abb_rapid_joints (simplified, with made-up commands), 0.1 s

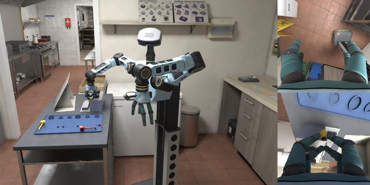R joints 10 98 -29 112 75 -78 32, 365 -505 155, -3 -29 -96, 99 -14 1, 13, tips 18 -15 131, 19 14 131, -19 6 128, -19 -6 128. L joints 20 129 -21 106 -54 84 -90, 345 478 367, 0 0 -100, 0 -100 0, 112, tips 19 66 131, 19 -66 131, -19 -66 131, -19 66 131. Torso joints 833. Base. Camera 786 1381 820, -40 -86 -31, -91 42 1
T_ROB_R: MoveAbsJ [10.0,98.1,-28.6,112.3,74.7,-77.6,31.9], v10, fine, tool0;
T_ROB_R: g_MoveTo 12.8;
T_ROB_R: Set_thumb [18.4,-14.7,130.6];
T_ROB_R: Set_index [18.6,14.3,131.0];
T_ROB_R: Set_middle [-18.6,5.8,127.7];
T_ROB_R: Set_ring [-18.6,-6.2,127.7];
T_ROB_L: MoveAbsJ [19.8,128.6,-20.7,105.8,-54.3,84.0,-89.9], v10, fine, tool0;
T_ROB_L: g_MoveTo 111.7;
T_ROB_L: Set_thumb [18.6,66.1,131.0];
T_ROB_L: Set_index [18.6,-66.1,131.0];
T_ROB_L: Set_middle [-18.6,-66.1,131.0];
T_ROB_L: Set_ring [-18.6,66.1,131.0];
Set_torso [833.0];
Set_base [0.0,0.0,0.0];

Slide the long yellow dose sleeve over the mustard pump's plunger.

T_ROB_R: MoveAbsJ [16.6,114.7,-38.1,112.5,88.7,-68.3,22.7], v800, fine, tool0;
T_ROB_R: g_MoveTo 0.0;
T_ROB_R: Set_thumb [18.4,-5.3,127.1];
T_ROB_R: Set_index [18.6,-2.7,123.8];
T_ROB_R: Set_middle [-18.6,-1.0,124.5];
T_ROB_R: Set_ring [-18.6,0.2,124.2];
T_ROB_L: MoveAbsJ [19.9,128.6,-20.6,105.8,-54.2,84.2,-89.9], v10, fine, tool0;
Set_torso [831.9];
Set_base [-0.2,0.0,0.0];
